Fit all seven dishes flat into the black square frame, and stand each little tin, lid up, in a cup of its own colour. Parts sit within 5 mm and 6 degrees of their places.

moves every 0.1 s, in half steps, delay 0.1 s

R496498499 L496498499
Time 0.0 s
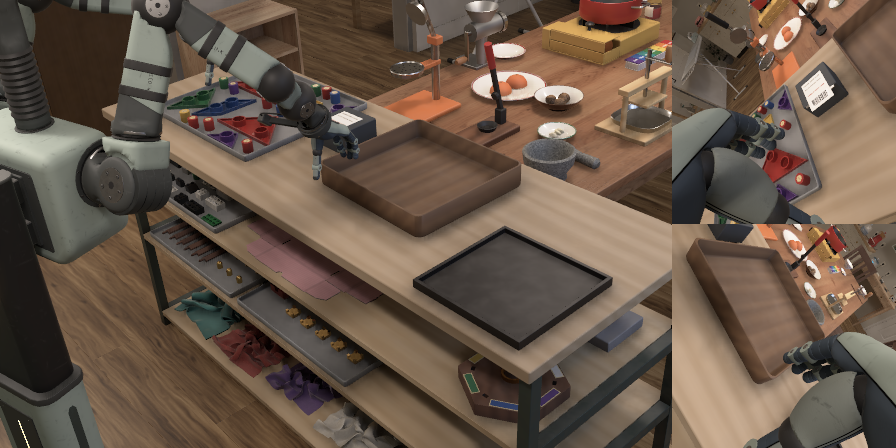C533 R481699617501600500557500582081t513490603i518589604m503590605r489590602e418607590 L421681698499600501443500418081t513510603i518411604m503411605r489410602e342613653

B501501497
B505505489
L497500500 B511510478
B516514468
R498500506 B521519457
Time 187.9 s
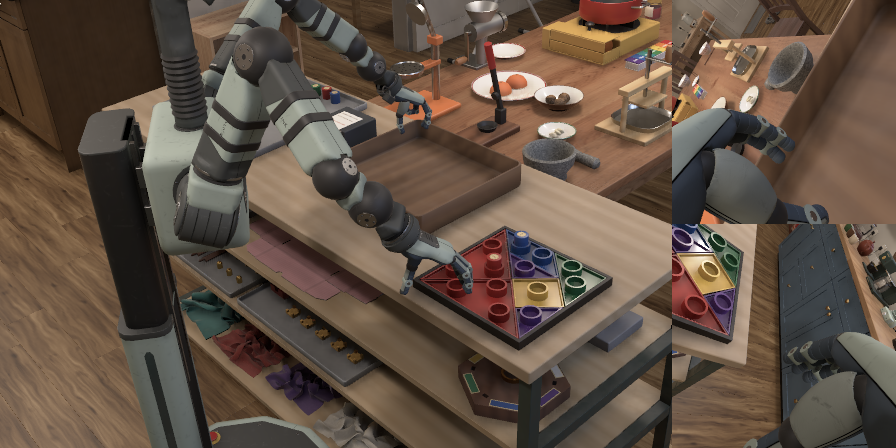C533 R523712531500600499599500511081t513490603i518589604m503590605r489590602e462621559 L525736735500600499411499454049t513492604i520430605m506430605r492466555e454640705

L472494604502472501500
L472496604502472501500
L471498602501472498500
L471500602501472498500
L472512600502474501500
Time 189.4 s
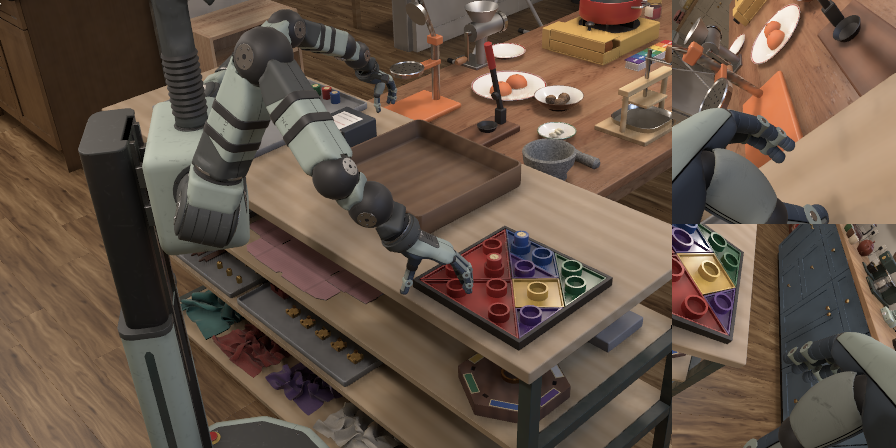C533 R523712531500600499599500511081t513490603i518589604m503590605r489590602e462621559 L512748790500600500443500418049t513492604i520430605m506430605r492466555e455666721

hold
hold
hold
L501496494
hold
L498496495
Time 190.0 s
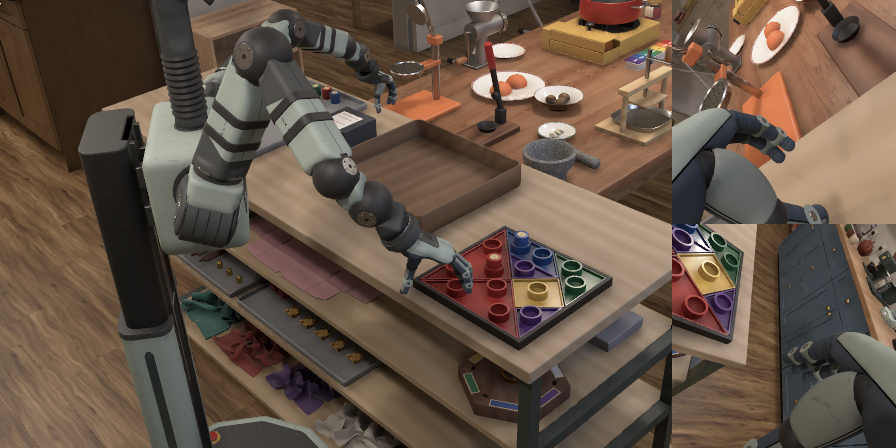C533 R523712531500600499599500511081t513490603i518589604m503590605r489590602e462621559 L512748789500600500443500418049t513492604i520430605m506430605r492466555e456666721

hold
hold
hold
B497505500
B491514500
B483525500
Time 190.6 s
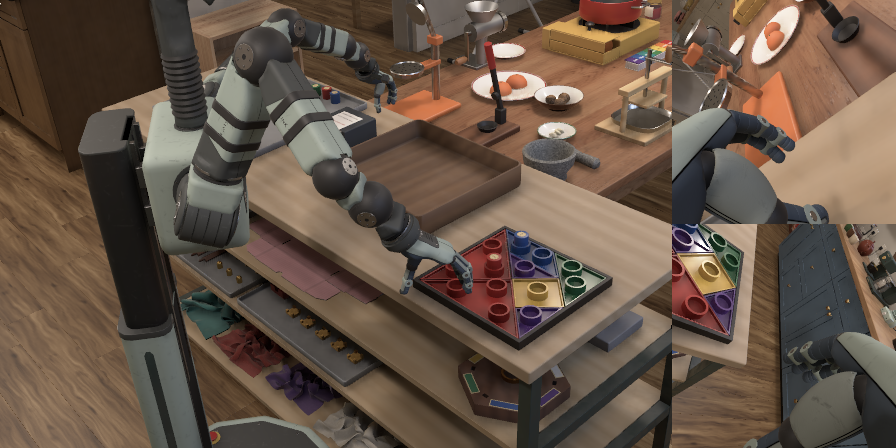C533 R522713532500600500599500511081t513490603i518589604m503590605r489590602e460621562 L511748790500600500443500418049t513492604i520430605m506430605r492466555e453665724

B476535501
B471544501
B468549501
B466551501
B467550500
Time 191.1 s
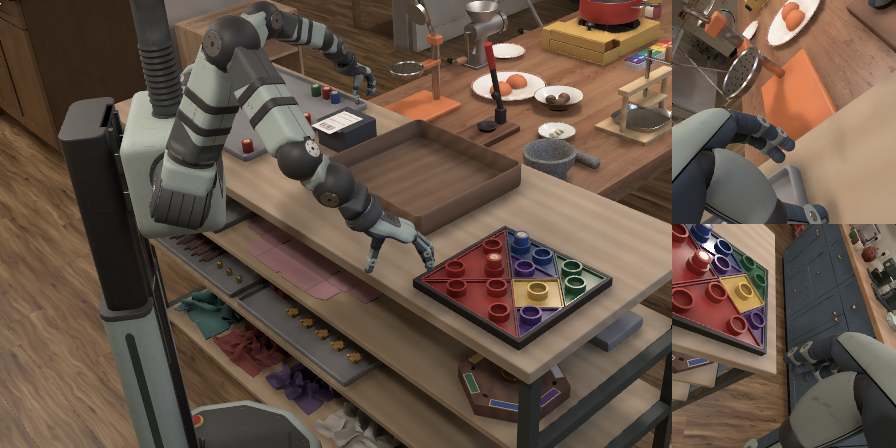C533 R505712553500600499599500512081t513490603i518589604m503590605r489590602e441621584 L493748811500600500443500418049t513492604i520430605m506430605r492466555e434665746

B470546500
B474541501
B479531501
B485522500
B494510500
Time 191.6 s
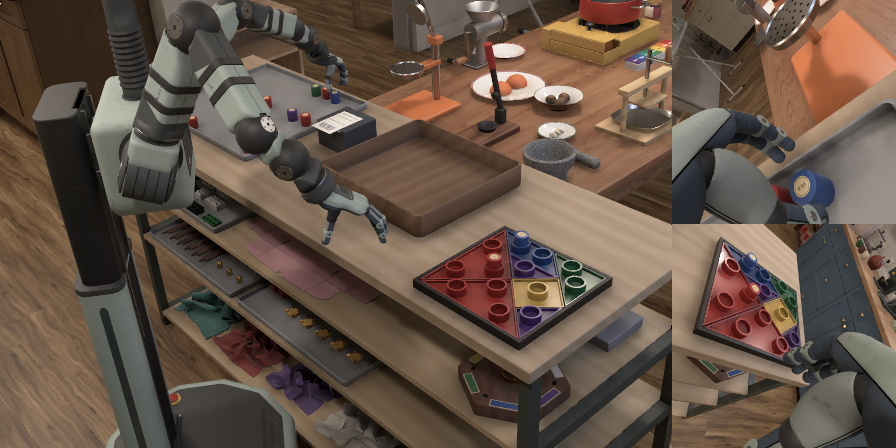C533 R487712574500600499599500512081t513490603i518589604m503590605r489590602e426621601 L475748832501600499443500418049t513492604i520430605m506430605r492466555e419665764

hold
hold
hold
hold
hold
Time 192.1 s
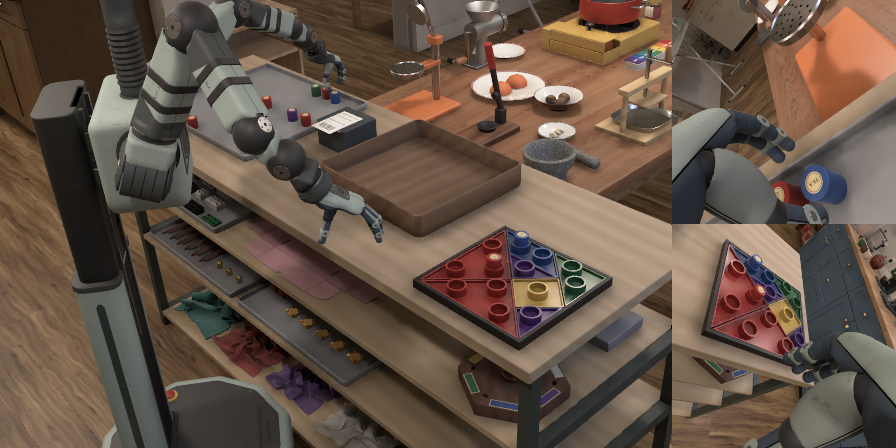C533 R488713574500600499599500512081t513490603i518589604m503590605r489590602e426621602 L476748832500600500443500418049t513492604i520430605m506430605r492466555e419665764

hold
hold
hold
hold
L501504494t500498500i500501500m500501500
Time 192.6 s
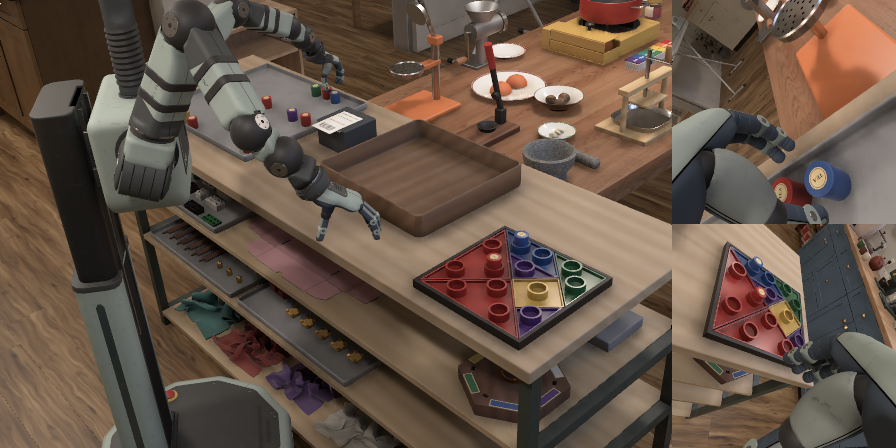C533 R488712574500600499599500512081t513490603i518589604m503590605r489590602e426621602 L475748832500600500443500418049t513492604i520430605m506430605r492466555e419665764

L503510493t500495500i500505500m500504500
L503516493t500495500m500505500
L500518496t500495500i500505500m500505500
L499518497t500496500i500505500m500505500
L496516498t500496500i500505500m500505500
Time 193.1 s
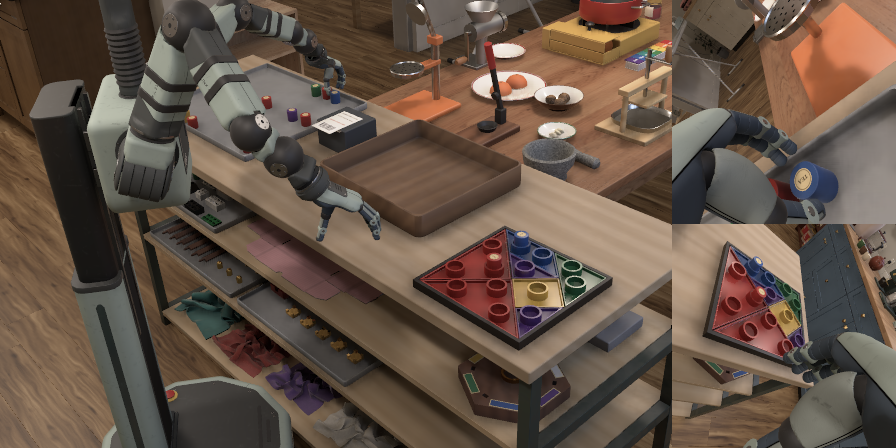C533 R488712574500600499599500512081t513490603i518589604m503590605r489590602e426621603 L476753831500600500443500418037t513486604i520436605m506436605r492466555e421669764

L496510498t500496500i500505500m500505500
L497504496i500505500m500505500
L499500497t500497500i500505500m500505500
L499500497t500496500i500505500m500505500
Li500505500m500505500
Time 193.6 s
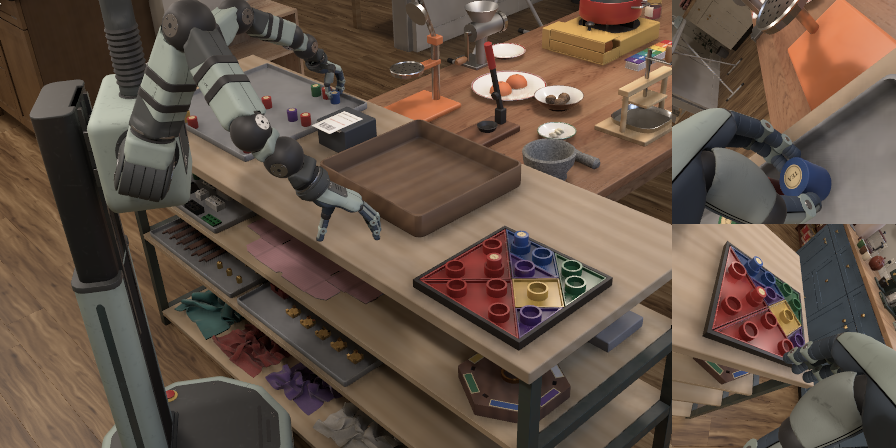C533 R488712574500600499599500512081t513490603i518589604m503590605r489590602e426621603 L476755831500600500443500418026t513482604i520443606m506444605r492466555e421670765

L497496496t500499500i500501500m500501500
L497490496t500494499i499503499m500502499r500500499
L496482498t501488497i499505498m499504498r500500497
L499468497t501485496i499506498m499506497
L500456496
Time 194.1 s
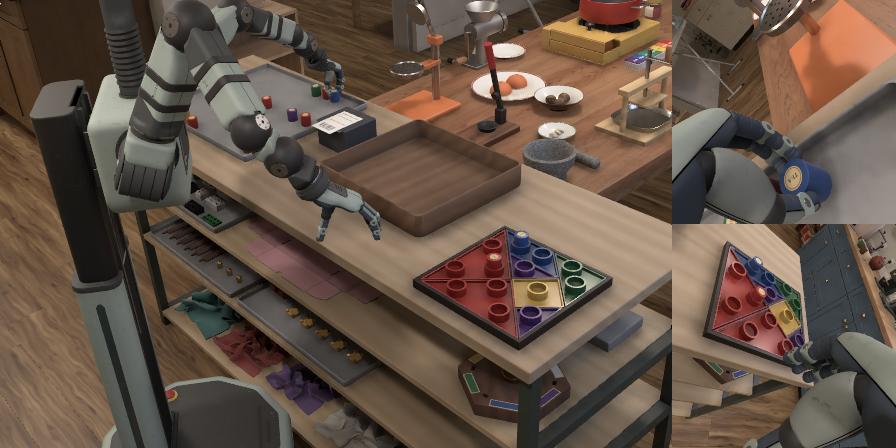C533 R488712574500600499599500512081t513490603i518589604m503590605r489590602e426621603 L476750831500600500443500418023t513480604i520444605m505444605r492466553e420667764

L499440493502502501500t501486497i499508498m500507498r500500498
L502430483500504500500r500500498
L515434456500508500500r500500498
L527444426500512500500
L534462407500516500500r500500498
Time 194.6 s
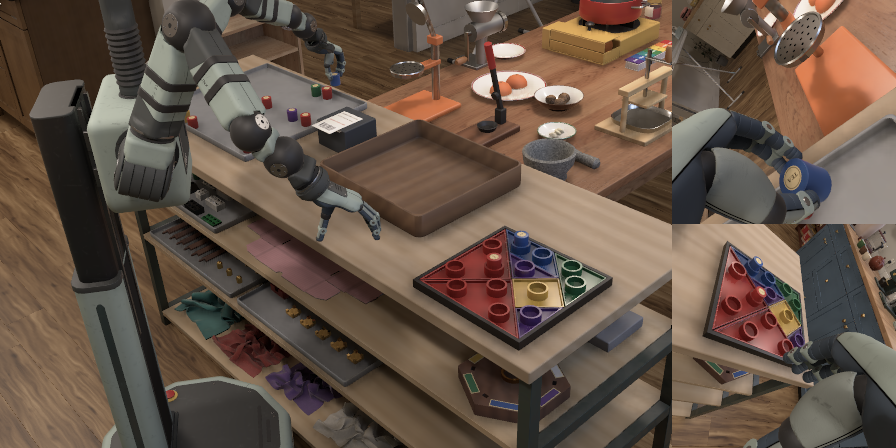C533 R488712574500600499599500512081t513490603i518589604m503590605r489590602e426621602 L481735820501600500437500422023t513480604i520445605m505444605r492466550e418653759

L534478401500518500500
L535486399500520500500
L535486399500520500500r500499498
L533488400500518500500
L535492399500518500500
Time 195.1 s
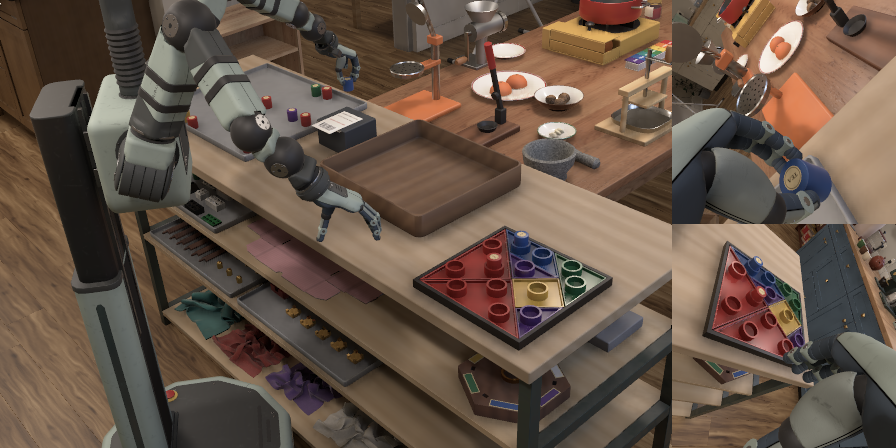C533 R488712574500600499599500512081t513490603i518589604m503590605r489590602e426621603 L489732796500600500426501433023t513480604i520445605m505444605r492465548e420642749

L535494399500518500500
L536496398500518500500r500499499
L535496399498518499500
L535496399498518499500
L533496400500518500500
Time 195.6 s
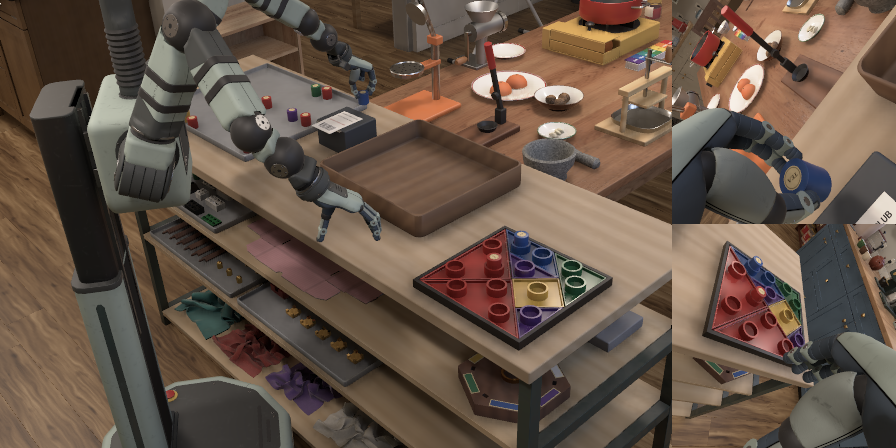C533 R488712574500600499599500512081t513490603i518589604m503590605r489590602e426621603 L500731766501600500415501448023t513480604i520445605m505444605r492464547e425638738

L534496398500520500500
L535496399500520500500
L534498401500518500500
L535500399500518500500
L535498399498518499500
